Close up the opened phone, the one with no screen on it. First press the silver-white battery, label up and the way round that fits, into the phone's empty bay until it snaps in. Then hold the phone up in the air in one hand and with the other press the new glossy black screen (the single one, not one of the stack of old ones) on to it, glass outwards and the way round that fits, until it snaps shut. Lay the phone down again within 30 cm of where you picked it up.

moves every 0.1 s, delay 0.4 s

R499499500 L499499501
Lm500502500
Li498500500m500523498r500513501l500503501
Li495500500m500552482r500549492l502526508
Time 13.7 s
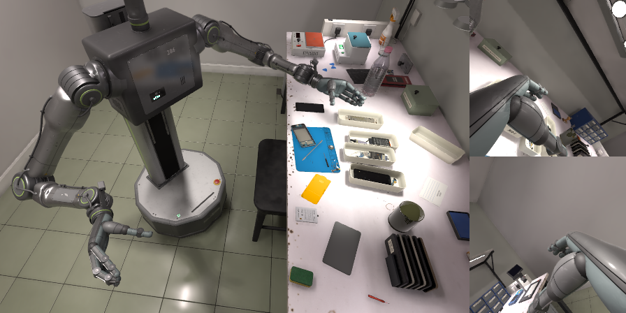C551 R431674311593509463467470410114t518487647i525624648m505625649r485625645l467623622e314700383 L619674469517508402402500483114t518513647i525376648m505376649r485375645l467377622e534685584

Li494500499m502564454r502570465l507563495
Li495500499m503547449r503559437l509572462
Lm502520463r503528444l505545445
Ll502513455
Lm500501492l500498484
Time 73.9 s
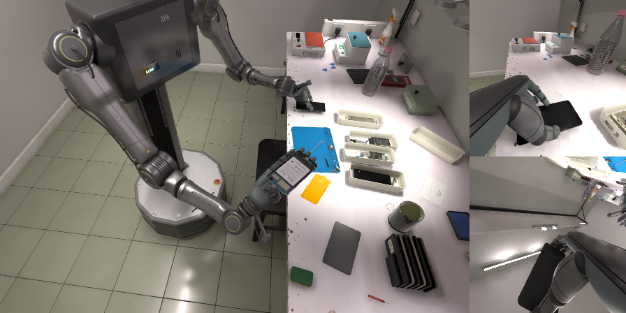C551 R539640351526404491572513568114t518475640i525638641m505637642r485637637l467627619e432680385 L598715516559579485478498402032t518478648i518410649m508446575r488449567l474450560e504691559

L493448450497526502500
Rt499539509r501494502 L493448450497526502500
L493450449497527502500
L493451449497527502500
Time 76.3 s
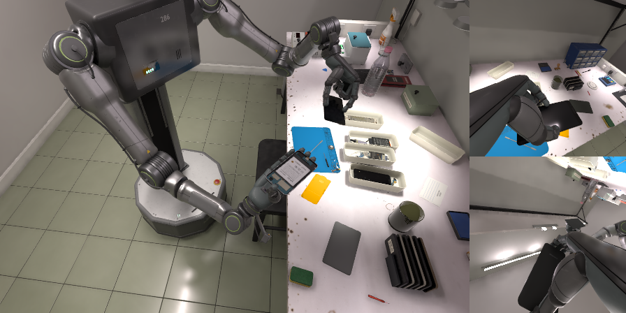C551 R539640351526404491572513568114t518475640i525638641m505637642r485637637l467627619e432681385 L586641420466574442406480529032t518478648i518410649m508446575r488449567l474450560e558656515

Rt498539508i499479506m501488502r502493503 L488485445497522502500
L482488447497519502500
L476491449498515502500
L468494451498510501500
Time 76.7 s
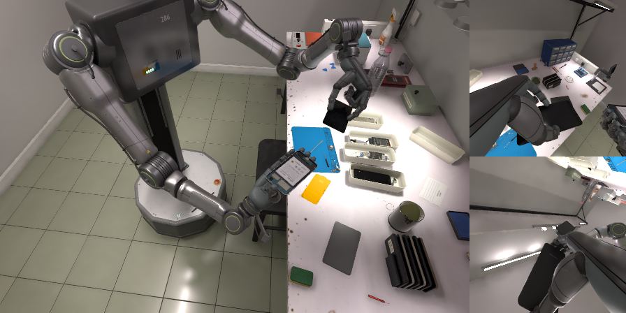C551 R539640351526404491572513568114t518475640i525638641m505637642r485637637l467627619e432681385 L583634403450571452419479554032t518478648i518410649m508446575r488449567l474450560e560649497

Ri499478507r501491503 L462496453499506500500
L458497456
L457498460
L460498465
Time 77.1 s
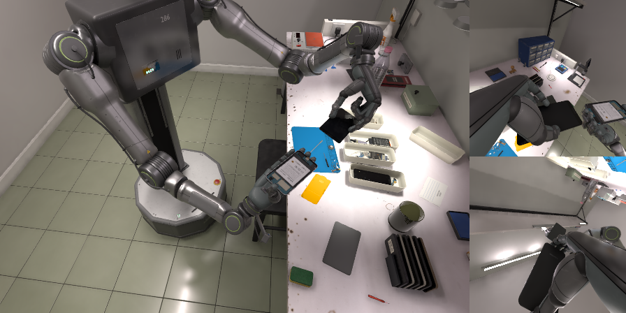C551 R539640351526404491572513568114t517475640i525638640m505638642r486637638l467627619e432681385 L578631387439569461432479570032t518478648i518410649m508446575r488449567l474450560e558643481

Rt500538508 L465499471500500500500
L473499478
L480499485
L488498491
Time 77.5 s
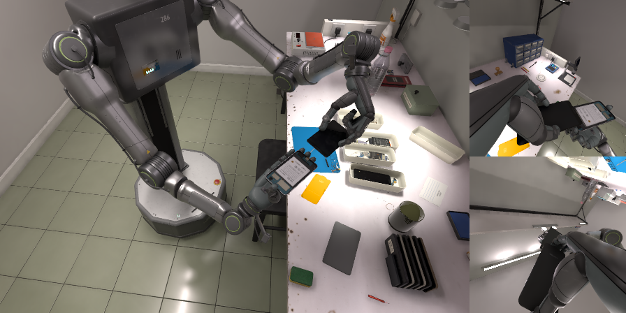C551 R538640351526404491572513568114t517475640i525638640m505638642r486637638l467627619e432681385 L566630374437569463435479573032t518478648i518410649m508446575r488449567l474450560e550645469

hold
hold
hold
R499498501
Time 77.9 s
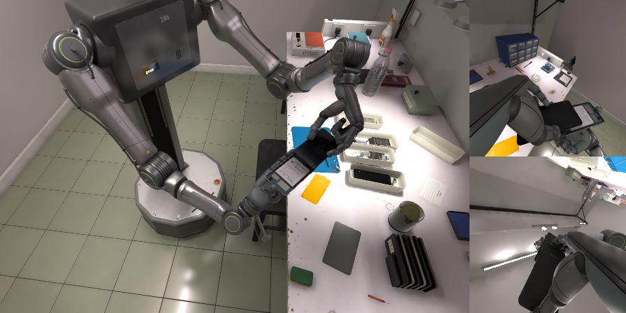C551 R538640351526404491572513568114t518475640i525638640m505638642r486637638l467627619e432681385 L557630367437569464435479573032t518478648i518410649m508446575r488449567l474450560e545646463

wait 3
L498499502
Rt501538508r500491503
hold
hold
L499499501
hold
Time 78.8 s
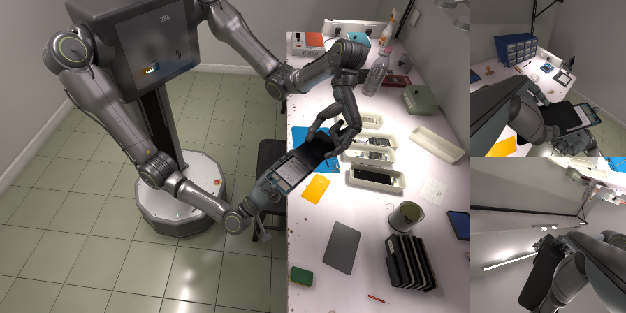C551 R538640351526404491572513568114t518475640i525638640m505638642r486637638l467627619e432681385 L557630366437569463435479573032t518478648i518410649m508446575r488449567l474450560e545646462

Rt498538508r501492503
hold
L496499498
L490498493
L481498484500500499500
L472497476499500498500
L466498471
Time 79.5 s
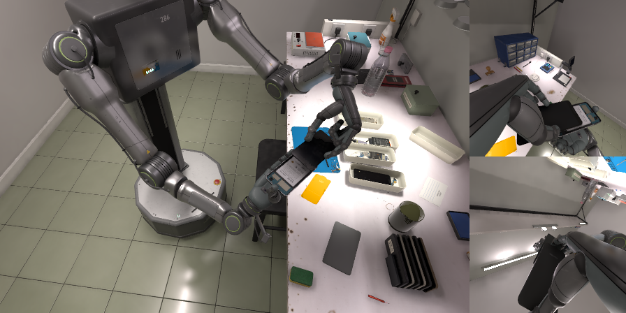C551 R538639351526404491572513568114t519475640i525638640m505637642r485637638l467627619e432681385 L557630366437569463435479573032t518478648i518410649m508446575r488449567l474450560e544646462

L464499470499500498500
L468502474500500498500
L474506480
L482508487
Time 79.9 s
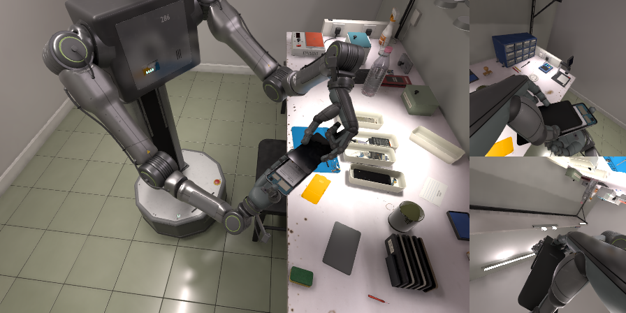C551 R539640351526404491572513568114t519475640i525638640m505637642r485637638l467627619e432681385 L552630361438569463435480573032t518478648i518410649m508446575r488449567l474450560e539646456

L488509493
Rt497538508r502492503 L493509498
L495508500
L496507502
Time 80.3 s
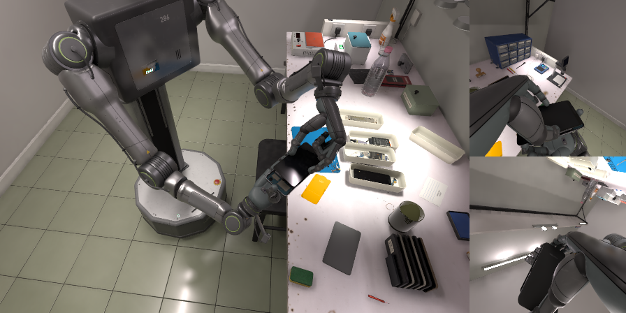C551 R538640351526404491572513568114t519475640i525638640m505637642r485637638l467627619e432681385 L542632353439570463434481573032t518478648i518410649m508446575r488449567l474450560e531647450

L496506502
L497504502
L499503502
Rt500537509m500487503r501491503
